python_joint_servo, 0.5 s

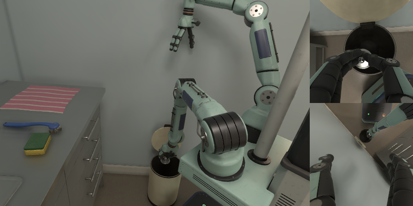R joints -10 24 7 66 -61 116 -113, 599 -232 1206, 0 0 -100, 0 100 0, 152, tips 0 -92 177, 15 90 178, -15 90 178. L joints -35 99 -14 88 23 -21 70, 524 -114 453, 33 -17 -93, -66 -74 -10, 6, tips 0 16 176, 15 -8 175, -15 -18 178. Torso joints 471. Camera -139 784 1442, 60 -66 -46, -71 -70 9
right.servo_j([-0.168, 0.427, 0.119, 1.160, -1.062, 2.027, -1.981])
right.gripper.move(0.152)
right.move_thumb(0.000, -0.092, 0.177)
right.move_index(0.015, 0.090, 0.178)
right.move_middle(-0.015, 0.090, 0.178)
left.servo_j([-0.613, 1.726, -0.241, 1.537, 0.408, -0.360, 1.213])
left.gripper.move(0.006)
left.move_thumb(0.000, 0.016, 0.176)
left.move_index(0.015, -0.008, 0.175)
left.move_middle(-0.015, -0.018, 0.178)
torso.move(0.471)

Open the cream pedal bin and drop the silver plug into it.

right.servo_j([-0.167, 0.426, 0.119, 1.161, -1.062, 2.027, -1.981])
left.servo_j([-0.602, 1.913, -0.251, 1.292, 0.404, -0.301, 1.170])
left.gripper.move(0.000)
left.move_thumb(0.000, 0.009, 0.173)
left.move_middle(-0.015, -0.006, 0.174)
